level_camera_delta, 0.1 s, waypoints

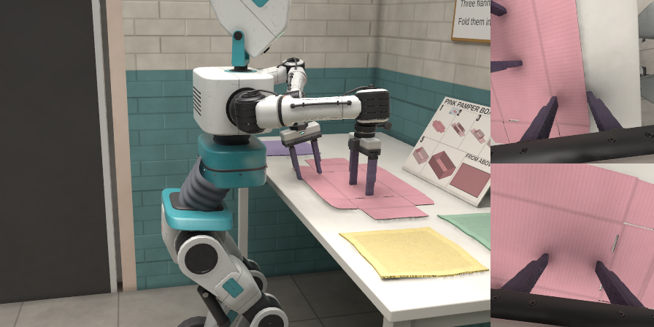R 378 521 1600, 0 100 0, 27 0 -96, 100. L 224 513 1717, 25 97 5, -95 25 -20, 62. Base. Camera 536, 0 27 96, 100 -1 0

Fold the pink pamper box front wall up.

R500505499500498500501 L501491500501500495497 B500500500
